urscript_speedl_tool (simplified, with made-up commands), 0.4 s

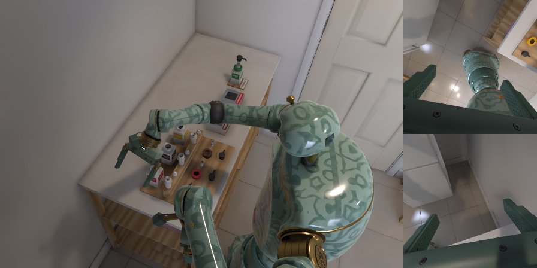R -207 953 596, -46 70 -55, -84 -13 52, 110. L 2 884 348, 0 100 0, 15 0 99, 110. Base. Camera 1292, 2 77 63, 100 -3 0

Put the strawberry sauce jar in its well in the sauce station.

right: speedl(in_tool([-0.169, 0.023, 0.033, -0.06, -0.76, 1.26]), a=5)
right: rq_move(0)
left: speedl(in_tool([0.000, 0.000, 0.000, 0.00, 0.00, 0.00]), a=5)
left: rq_move(0)
set_base([0.000, 0.000, 0.000])
